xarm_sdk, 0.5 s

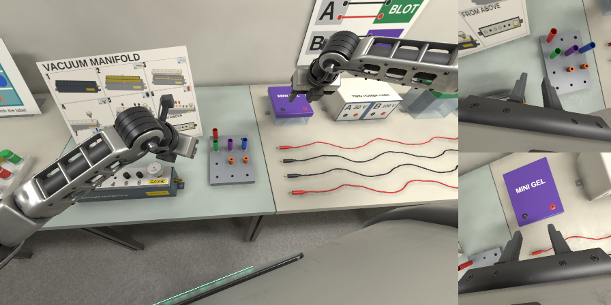R 498 -387 165, 43 -16 -89, -35 -94 0, 50. L 445 -8 123, 39 -30 -87, -61 -80 0, 29. Base. Head -18 54. Camera 109 -23 538, 56 -18 -81, -31 -95 0
right.set_servo_cartesian([498.1, -387.5, 164.9, -180.0, -27.3, -20.3])
right.set_gripper_position(384)
left.set_servo_cartesian([445.4, -7.8, 122.8, -180.0, -29.5, -37.3])
left.set_gripper_position(223)
base.move(0.0, 0.0, 0.0)
head.move(-18.0, 54.0)

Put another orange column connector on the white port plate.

right.set_servo_cartesian([498.1, -387.3, 164.7, -179.9, -27.3, -20.3])
left.set_servo_cartesian([427.2, -116.0, 72.6, -179.9, -29.8, -52.0])
base.move(0.1, 0.0, 0.0)
